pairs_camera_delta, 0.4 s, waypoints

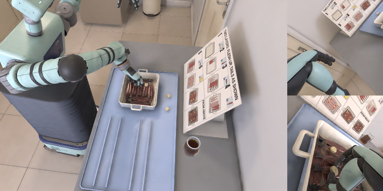R -38 -55 1041, 3 60 80, 79 47 -38, 8, tips 15 24 90, 15 52 92, 5 37 58. L -84 -467 1085, 0 59 81, -98 -16 12, 81, tips 13 10 103, 18 -89 104, 3 -90 105. Base. Camera 827, 0 -59 -81

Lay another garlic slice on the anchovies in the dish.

R: position x=+0 y=+0 z=-1 grip=+6 thumb thumb_x=+0 thumb_y=-3 thumb_z=+0 index index_x=-1 index_y=+5 index_z=+0 middle middle_x=+0 middle_y=+0 middle_z=+0 | L: position x=+0 y=+0 z=-1 rotation rx=+0.0 ry=+0.1 rz=+0.0 | base forward=+0 left=+1 turn_left=-0.1
